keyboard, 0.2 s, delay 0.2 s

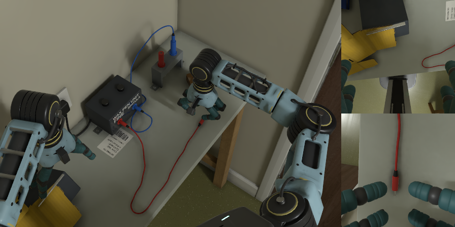R 91 1041 732, 0 100 0, -89 0 45, 21, tips 19 -19 109, 19 18 109, -19 19 109, -19 -19 109. L -237 824 431, 0 100 0, 70 0 71, 112, tips 19 66 131, 19 -66 131, -19 -66 131, -19 66 131. Base. Camera 1093, 0 82 58, 100 0 0

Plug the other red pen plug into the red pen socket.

R> f1
